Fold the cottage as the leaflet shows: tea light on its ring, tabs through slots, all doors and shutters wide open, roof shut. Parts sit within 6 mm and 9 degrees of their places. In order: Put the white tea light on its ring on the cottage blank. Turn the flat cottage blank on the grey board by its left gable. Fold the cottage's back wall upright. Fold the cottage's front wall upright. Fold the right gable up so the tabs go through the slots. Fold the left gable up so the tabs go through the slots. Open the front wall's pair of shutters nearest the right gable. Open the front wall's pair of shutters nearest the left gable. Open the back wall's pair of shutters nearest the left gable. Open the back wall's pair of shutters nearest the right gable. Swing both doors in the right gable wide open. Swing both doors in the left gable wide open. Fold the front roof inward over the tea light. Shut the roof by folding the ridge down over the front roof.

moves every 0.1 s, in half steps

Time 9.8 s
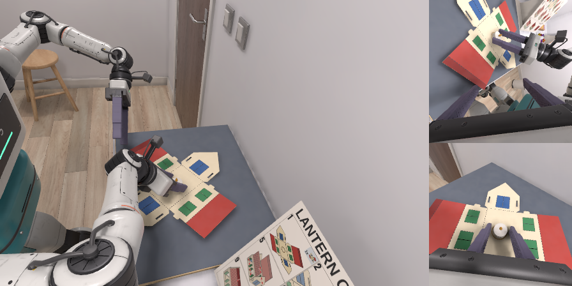C542 R494664381542577549576500435052e479586279 L447644400512564424510423437128e368592472

R496498497498500502540
R486492485488500512540
R473484469476500522540
R462486454464500530536
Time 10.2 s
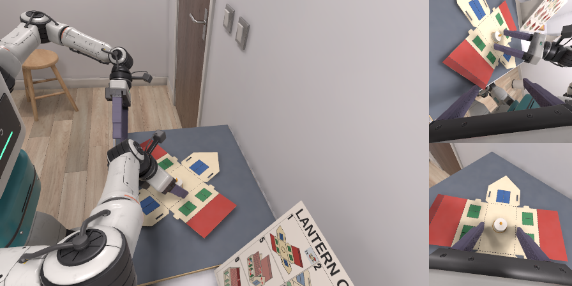C542 R491663377536584541575500434092e478581279 L447644400512564424510423437128e368592472

R451498444457500537500
R446504441454500540500
R444504439453500542500
R446504439453500542500
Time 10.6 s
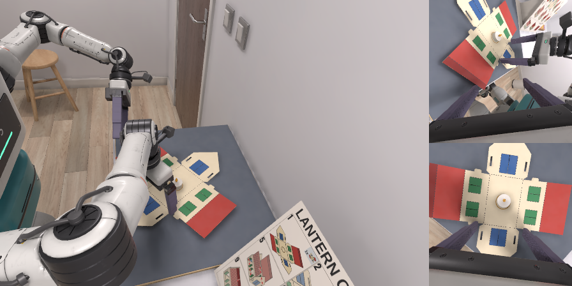C542 R479663363505600506575500434128e477577285 L447644400512564424510423436128e368592472

R449502446456500539500
R461500458468500529500
R475500473478500518500
R488500486
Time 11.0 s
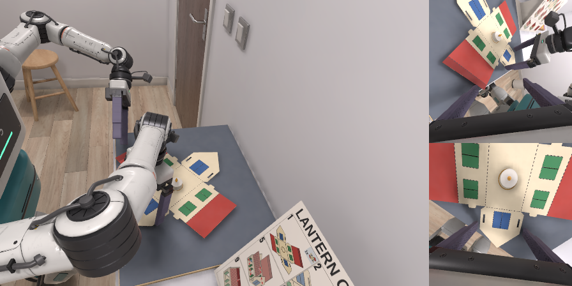C542 R472663355486598485576500435128e476580292 L447644400512564424510423436128e368592472

hold
R500500498500500500500
hold
R500502500
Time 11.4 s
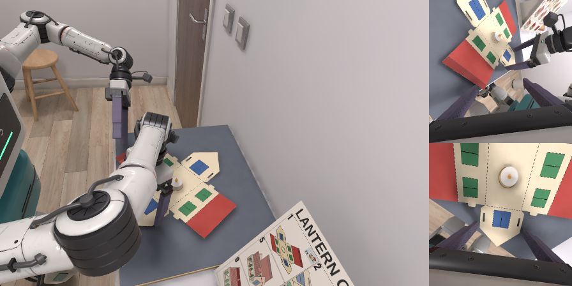C542 R472663354486598484576500435128e476580292 L447644400512564424510423436128e368592472

R502510502
R502516500
R500516500
R500512500500500500489
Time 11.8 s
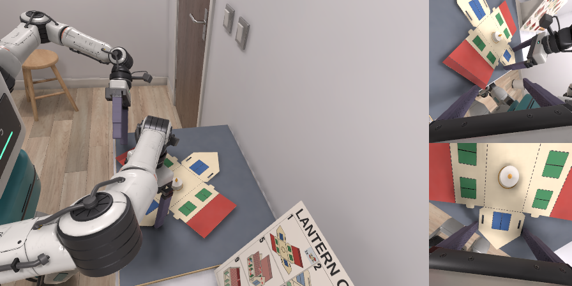C542 R472666355486598484576500435128e476582292 L447644400512564424510423436128e368592472

R500506500
R500502500
hold
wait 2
R502500500500498500494
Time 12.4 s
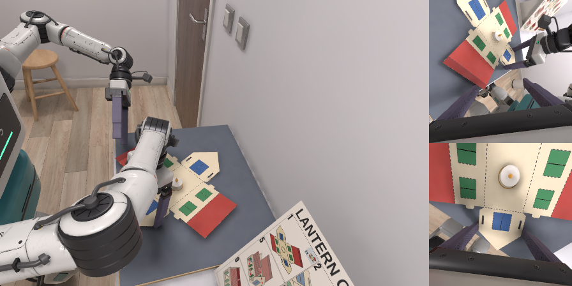C542 R472666355486598484576500435121e476582293 L447644400512564424510423437128e368592472

R505500497500494500500
R512498490500488500500
R521498484500476500500 L500500498
R532498480500466500500 L501502494
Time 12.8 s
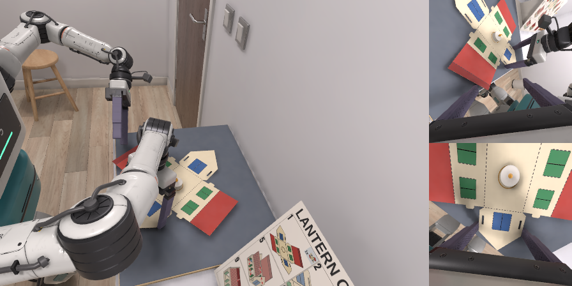C542 R474666353488598483582500443121e477582291 L447644400512564424510423437128e368592472

R537500478500462500500 L500504490
R541500479500460500500 L498506487
R542500483500460500500 L499508484
R543500488500460500500 L500508480
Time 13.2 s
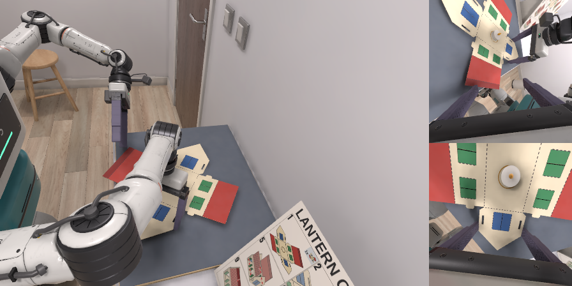C542 R483666348493598480595501469121e477583289 L447645397512564424510423437128e369592472

R543500490500460498500 L500508480500500498500
R540500491500464498500 L501506484
R529500495500472500500 L500504490
R518500499500482500510 L501504494
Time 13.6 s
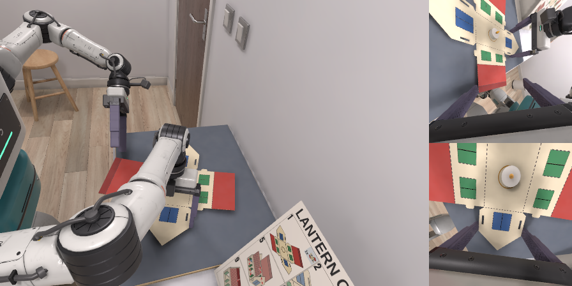C542 R491666346499598479600500495121e477583289 L447647393513564425510423436128e370591472

R508500501 L500502498
R504500501
hold
R500498500
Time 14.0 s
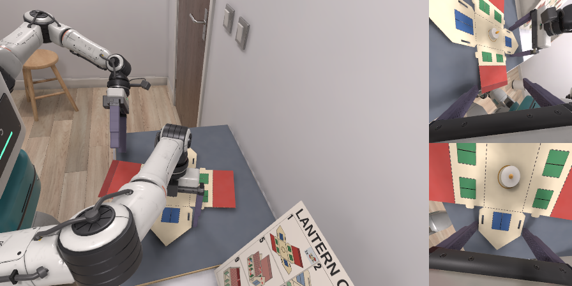C542 R493666347500598479600500499128e477584289 L447647393513564425510423436128e370591472

R500486500
R499476504502500500460
R499484518522500500460
R500496533543500500460e505500428
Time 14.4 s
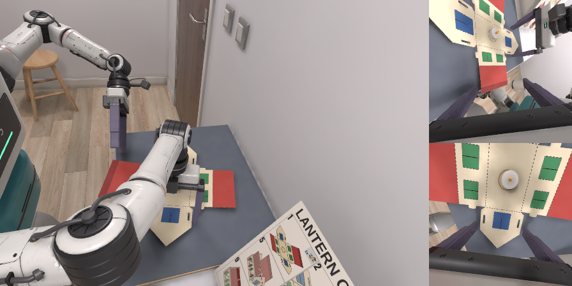C542 R492663349500599486600500499128e478582286 L447647393513564424510423436128e370591472

R500500541555500498500
R501498547561500499460
R501498549565500500460
R501498547565500500460
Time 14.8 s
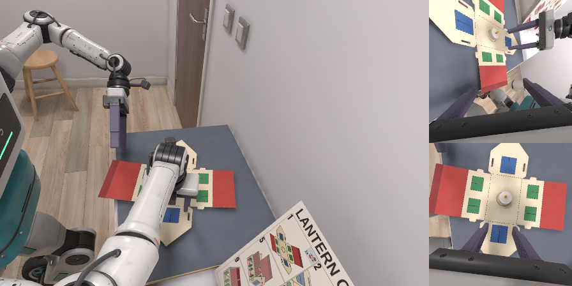C542 R493662358500596530600500499057e478588265 L447647393513564424510423436128e370591472

R499498547565500500477
R500500545563500500500
R501504539555500498500
R500508531545500498500
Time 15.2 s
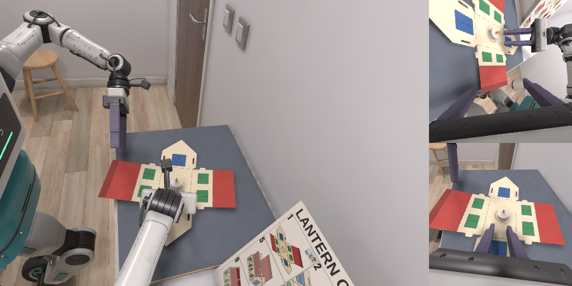C542 R492663367501573568600500499034e474603249 L447647393513564424510423436128e370591472

R501514516526500501500
R501518504
R502512502502500500500
hold
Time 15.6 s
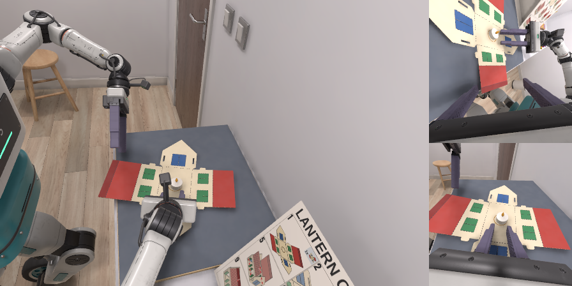C542 R493664370501563577600500499034e472609247 L447647393513564425510423436128e370591472

R498512498
hold
L500504498
L498518489500498502500
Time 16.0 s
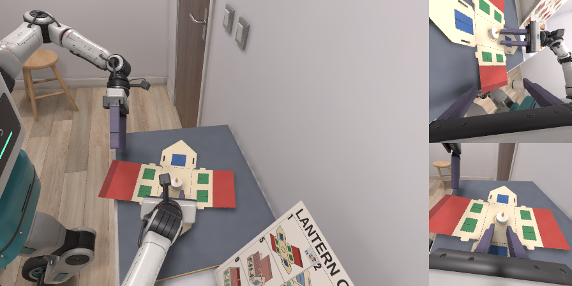C542 R493664370501563578600500499034e472609246 L447648393513564425510423436128e370591472

L493532480
L496528479
L499516482
L507506485
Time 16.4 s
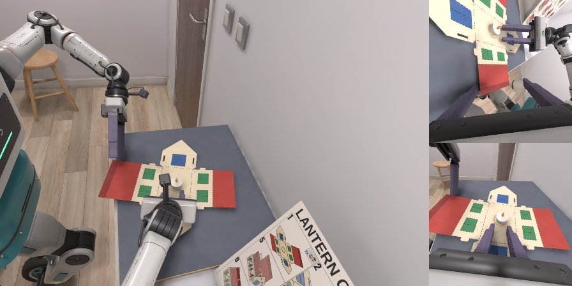C542 R493664370501563578600500499034e472609246 L447652389513564424511423437128e373592472

L513500486
L517492487
L518480491
L520462493
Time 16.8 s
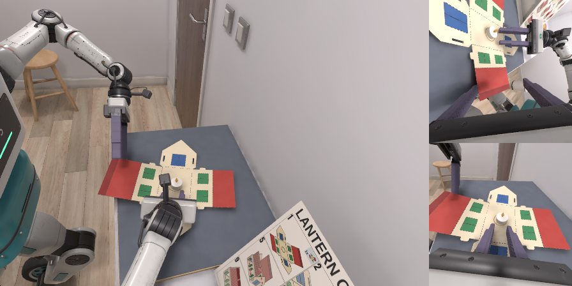C542 R493664370501563578600500499034e472609246 L450649386513565425511424436128e377590472

L519450495
L527440497
L541436498
L555438498
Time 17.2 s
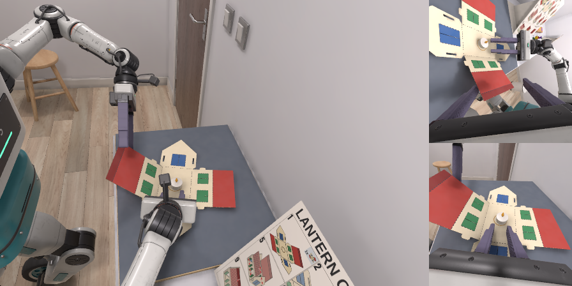C542 R493664370501563578600500499034e472609246 L456638386513565425511424436128e381586471

L563444500
L569456499
L571468499
L569482499
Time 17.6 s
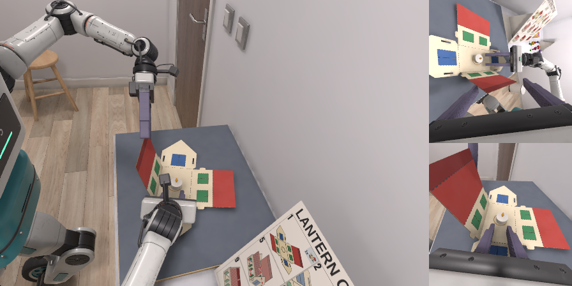C542 R493664370501563578600500499034e472609246 L470628385512565425511424436128e394580468

L563492500
L549500501
L536502501
L520502502
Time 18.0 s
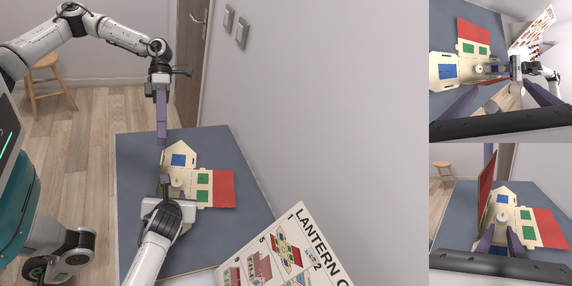C542 R493664370501563578600500499034e472609246 L482627385512564424511423437128e403579464

L506500503
L493500515
L495500528500496498500e480500508
L533502533502486498500e498494500
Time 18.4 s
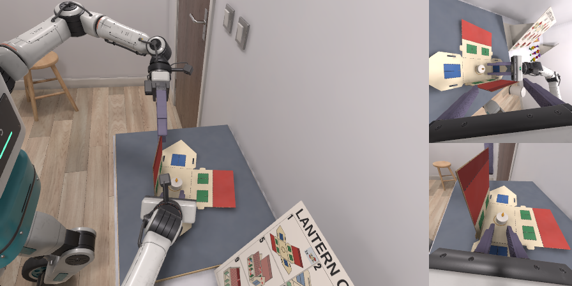C542 R493664370501563578600500499034e472609246 L482627389515564425512424437128e401579465

L573504532502476500500e523492488
L598508529502472500500e536492480
L605510526502470500491
L606518522500470498500
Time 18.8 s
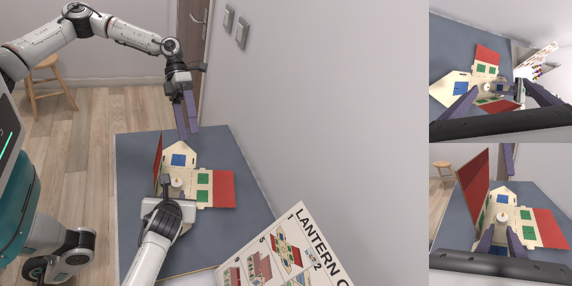C542 R493664370501563578600500499034e472609246 L503629395530565430525424440128e409578461

L604530520498468498475
L599544516496468497500
L593554513497470495465
L588564510497472495500
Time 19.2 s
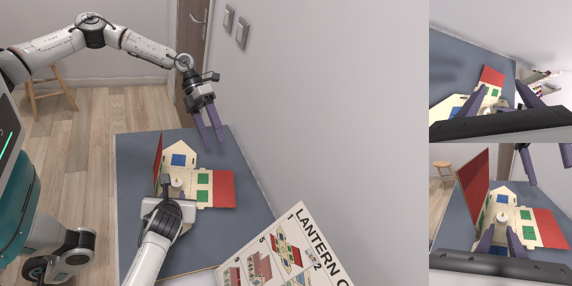C542 R493664370501563578600500499034e472609246 L523639399545563437536422448083e419582456

L582570509495472495480
L576572508493474495500
L570568507493476495493
L554552504495482495500
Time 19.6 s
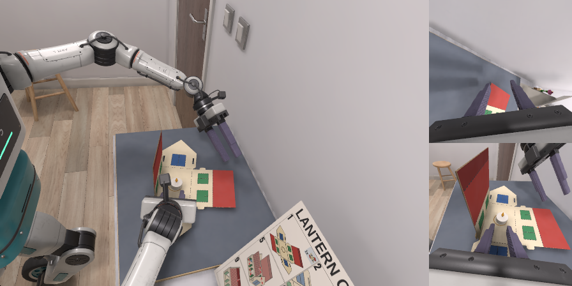C542 R493664370501563578600500499034e472609246 L539653400558559443542419459057e427593450

L536534503496488497500
L518516503498494498500
L506506501
hold
hold
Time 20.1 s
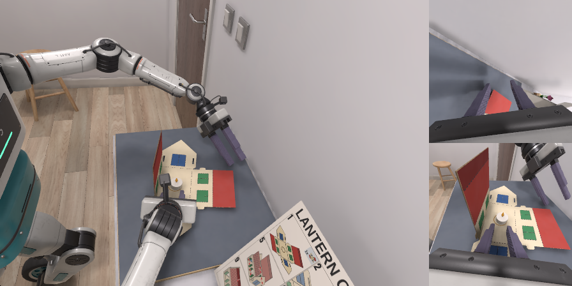C542 R493664370501563578600500499034e472609246 L542656401561557445542418461057e429597448

L504512491500498500500
L507520483
L500518480
L489504484
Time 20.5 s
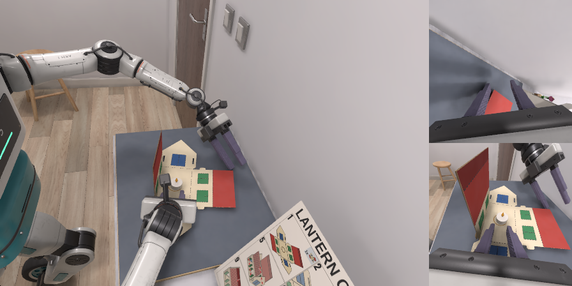C542 R493664370501563578600500499034e472609246 L543659398561557445542418462057e430598447

L481492484
L481480492
L483464495500506500500
L481452492500512502500e495470505
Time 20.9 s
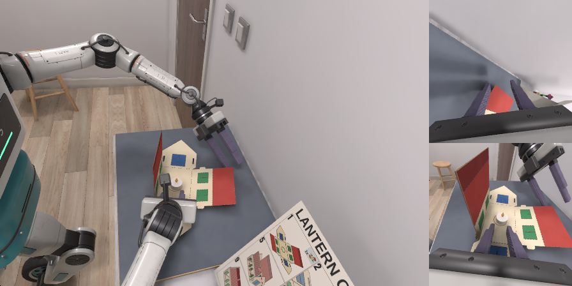C542 R493664370501563578600500499034e472609246 L539654396561557445542418461057e428594449

L473442493500518502500e488466508
L463436493500522500500
L450436495500522500500
L440442495500522500500
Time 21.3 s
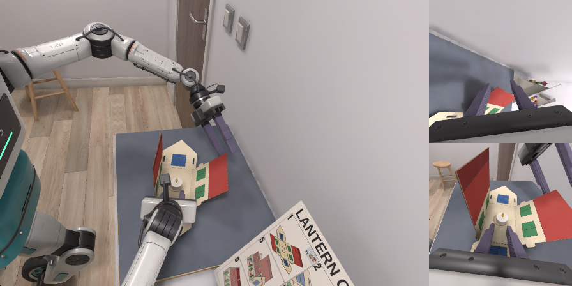C542 R493664370501563578600500499034e472609246 L532643395553558438537418456057e424587452

L432454495498524500500
L429466497498522500500
L431480497500520502500
L438490496500518502500
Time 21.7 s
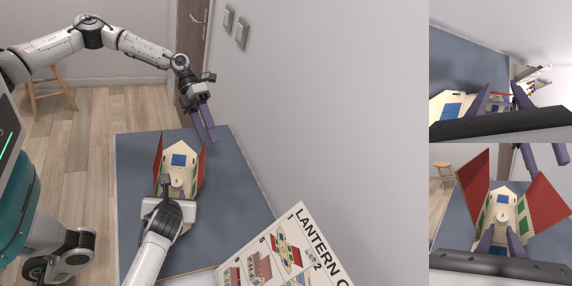C542 R493664370501563578600500499034e472609246 L515633394541557429528418450057e415584458

L452496497500514500500
L465500500500510500500
L482502499
L496502501
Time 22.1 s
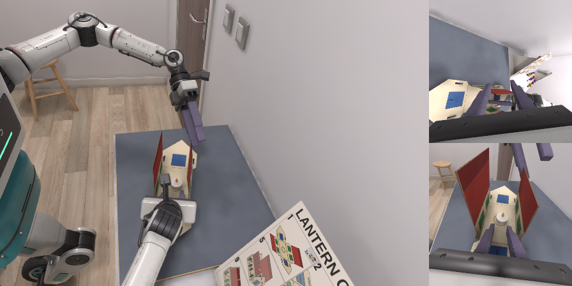C542 R493664370501563578600500499034e472609246 L507632394536557426524418448057e411584461

L508502514
L514504531500502502494
L505516558
L491532580502500500487
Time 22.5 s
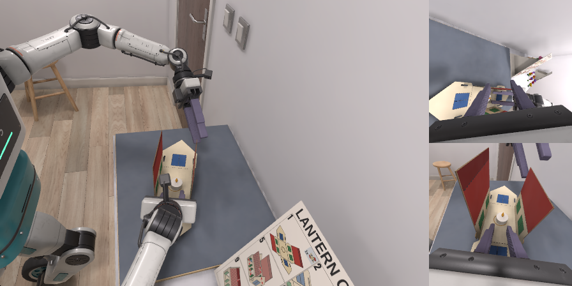C542 R493664370501563578600500499034e472609246 L509634400534558426525418448057e412586461

L479542592504498501500e474516518
L473546591506500503476e477512514
L466556583506500503500e473518515
L461564576506500503487e473522515
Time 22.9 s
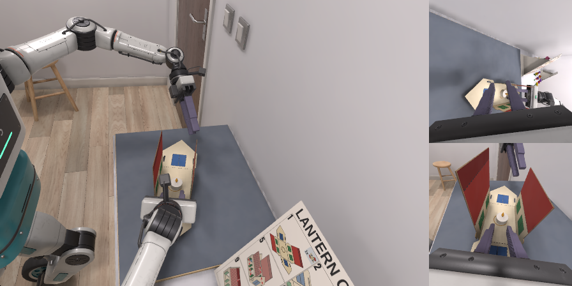C542 R493664370501563578600500499034e472609246 L503644419534560428526420445033e406590465

L460572564506500503500
L458574549506500503494
L467560535
L479540523504500501500
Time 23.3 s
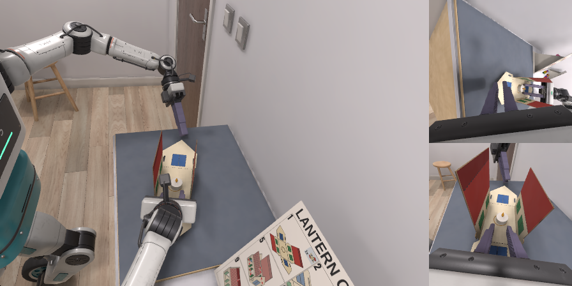C542 R493664370501563578600500499034e472609246 L494659431533563430527423443014e400595467

L492520511
hold
hold
hold
hold
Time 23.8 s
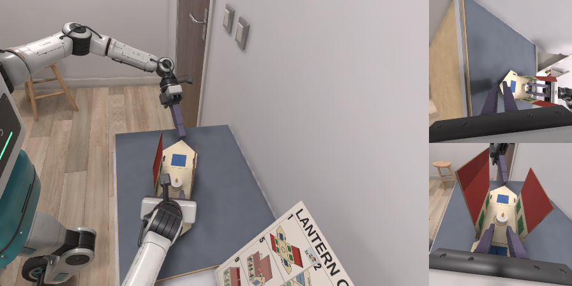C542 R493664370501563578600500499034e472609246 L493661432533564431527423442014e399596468

L503510494500502502500
L505518487
L503514482
L501502482502502500500
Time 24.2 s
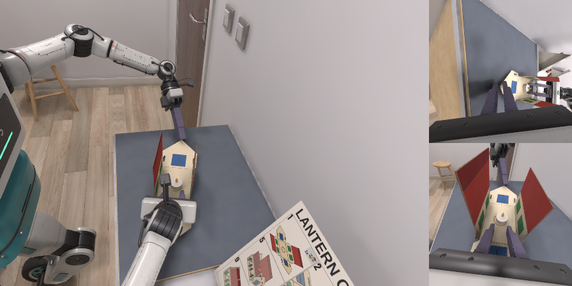C542 R493664370501563578600500499034e472609246 L493663430532564430527423442014e401597467

L499488484509506504500
L501472482517510507500
L502454478524514511500
L499446471530516512500
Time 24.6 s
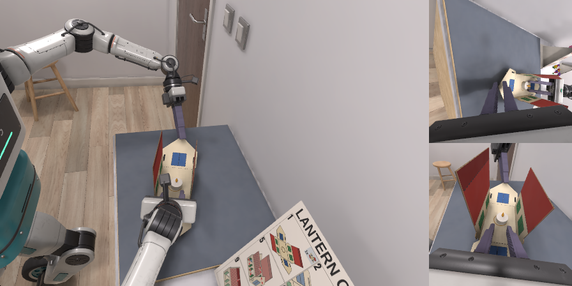C542 R493664370501563578600500499034e472609246 L493658426524573437526432431014e404591465

L499438461533516510500e536428472
L499438451533516510500
L499444441535518509500
L498456433535518509500
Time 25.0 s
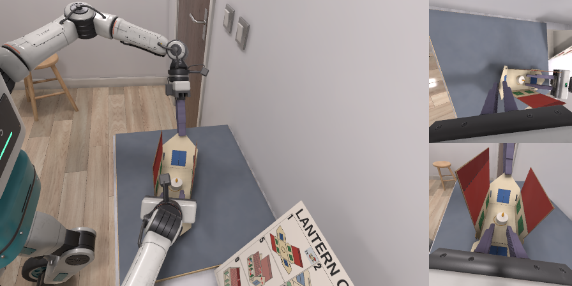C542 R493664370501563578600500499034e472609246 L493645415511589455521454414014e412575458

L500468433533518508500
L499480439533518506500
L499490449534518504500
L500496457534516504500
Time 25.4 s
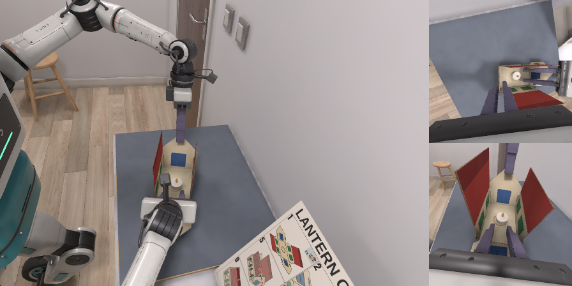C542 R493664370501563578600500499034e472609246 L493639402502598479510479403014e422564445

L500502467532516502500
L499504475530516502500
L499504484518510499500
L502502488506504499500
